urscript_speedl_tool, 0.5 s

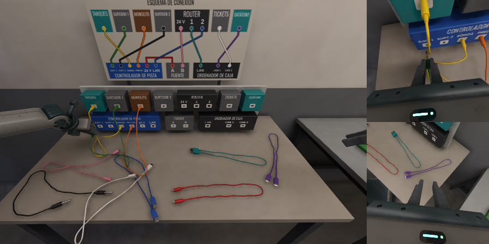R 548 343 370, -33 82 47, 82 0 58, 30. L -474 518 617, -1 80 60, 100 1 1, 14. Base. Head 0 36. Camera 589, 0 59 81, 100 0 0

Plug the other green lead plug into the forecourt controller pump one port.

speedl(in_tool([0.000, 0.000, 0.000, 0.00, 0.00, 0.00]), a=5) # right
rq_move(196) # right
speedl(in_tool([-0.078, -0.042, -0.084, 0.00, 0.00, 0.00]), a=5) # left
rq_move(255) # left
set_base([-0.001, 0.000, 0.000])
set_head([0.00, 0.00])
